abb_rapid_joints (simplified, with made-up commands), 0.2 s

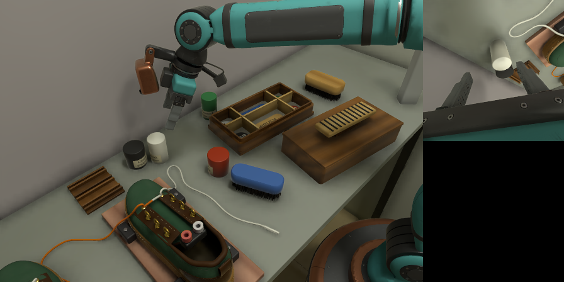R joints -21 -1 101 14 61 -35, 659 280 128, 24 32 -92, -78 63 2, 78. Camera 128 693 629, 51 -54 -67, -75 -66 -4
MoveAbsJ [-21.0,-1.2,100.9,14.2,60.6,-34.5], v10, fine, tool0;
g_MoveTo 78.1;

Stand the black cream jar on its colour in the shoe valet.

MoveAbsJ [-21.9,4.0,97.6,25.8,58.7,-55.4], v300, fine, tool0;
